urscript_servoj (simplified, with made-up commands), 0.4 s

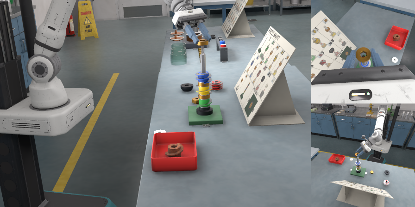R joints -13 20 93 -57 50 -91, 698 1 1071, 55 -53 -64, -69 -72 0, 41. Torso joints 396. Camera 1006 -1502 1383, -29 90 -33, 96 29 -7
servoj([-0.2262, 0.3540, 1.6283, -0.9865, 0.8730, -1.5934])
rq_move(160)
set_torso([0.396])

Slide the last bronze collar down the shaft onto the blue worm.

servoj([-0.2275, 0.4055, 1.7141, -1.0942, 0.8048, -1.4333])
rq_move(188)
